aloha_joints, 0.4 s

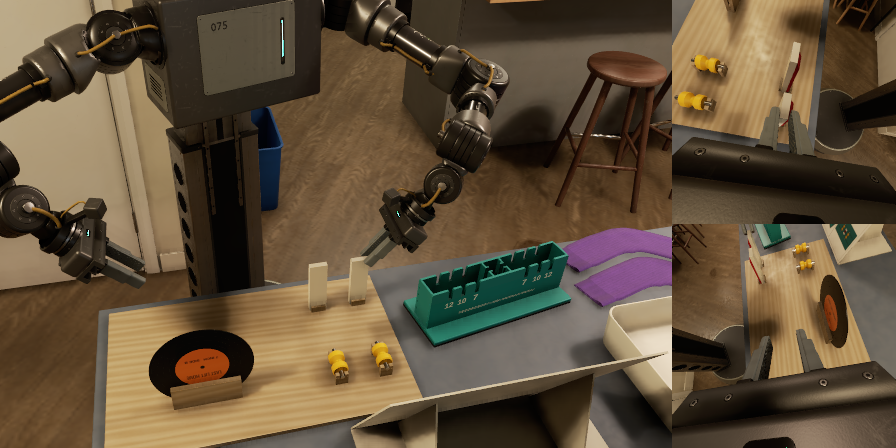R joints 33 74 -24 110 -70 22 -129, 450 -378 232, 22 67 -71, 95 -31 0, 34. L joints 72 27 -81 84 -64 17 -142, 519 56 131, -20 -63 -75, -95 31 0, 14. Torso joints 766. Base. Camera 1293 -547 956, -66 44 -61, 54 84 3
[1.254, 0.464, -1.409, 1.470, -1.116, 0.291, -2.475, 0.13, 0.576, 1.299, -0.415, 1.925, -1.228, 0.382, -2.254, 0.31, 0.766, 0.000, 0.000, 0.000]

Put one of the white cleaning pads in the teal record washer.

[1.258, 0.472, -1.400, 1.490, -1.120, 0.286, -2.454, 0.00, 0.575, 1.300, -0.414, 1.926, -1.227, 0.382, -2.253, 0.31, 0.766, 0.000, 0.000, 0.000]
